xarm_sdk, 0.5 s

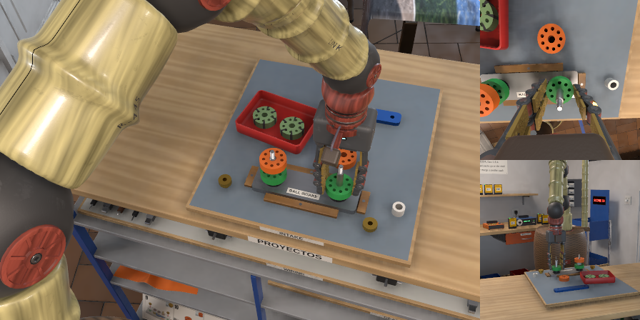R 576 -137 69, 0 0 -100, 11 -99 0, 47. Camera 9 -295 868, 53 34 -78, 44 -90 -9
arm.set_servo_cartesian([575.7, -137.2, 68.6, -179.9, 0.1, 6.4])
arm.set_gripper_position(305)

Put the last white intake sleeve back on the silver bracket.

arm.set_servo_cartesian([575.4, -137.1, 67.3, -179.9, 0.0, 6.4])
arm.set_gripper_position(416)
